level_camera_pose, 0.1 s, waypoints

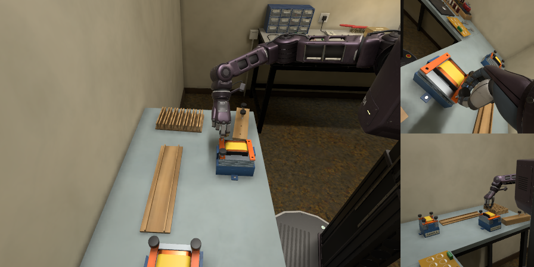R 87 530 616, -2 100 2, 3 2 -100, 18, tips 13 24 105, 20 53 105, 5 54 105, -8 36 47, -18 35 43. Base. Camera 662, 0 66 75, 100 -1 0
R522633404498600502503502400018t500500500i500500500m500500500r500500500l500500500 B500500500

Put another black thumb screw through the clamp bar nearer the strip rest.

R521635404498600502503502400004t501512497i499495498m500493497
